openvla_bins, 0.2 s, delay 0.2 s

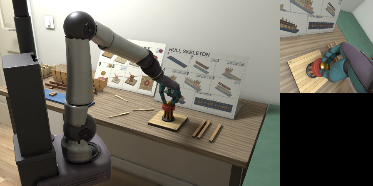R 129 36 1258, 0 92 40, 100 -4 9, 19, tips 15 30 124, 24 63 125, 6 64 125, -10 42 56, -22 42 51. Base. Camera 1439, -1 -92 -40

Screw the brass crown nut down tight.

128 128 128 129 205 162 10 128 128 128 128 128 128 128 128 128 128 128 128 128 128 128 128 128 128
